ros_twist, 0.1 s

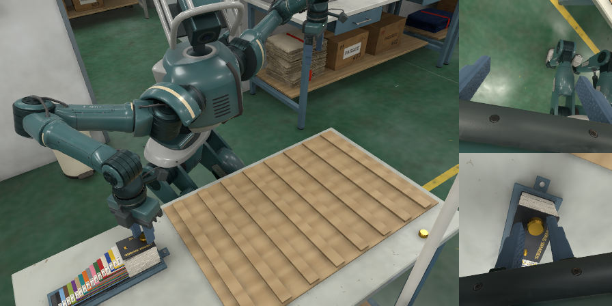R 151 -490 900, 0 -1 -100, 100 2 0, 29. L 273 359 1014, 1 1 -100, 1 -100 -1, 110. Base. Camera 615 -836 1570, -40 66 -63, 88 48 -6

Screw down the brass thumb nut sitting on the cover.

right_twist: {linear: {x: 0.000, y: 0.000, z: 0.000}, angular: {x: 0.01, y: 0.03, z: 2.21}}
right_gripper: {position: 0.029}
left_twist: {linear: {x: 0.000, y: 0.000, z: 0.000}, angular: {x: 0.00, y: 0.00, z: 0.00}}
left_gripper: {position: 0.110}
cmd_vel: {linear: {x: 0.000, y: 0.000}, angular: {z: 0.00}}
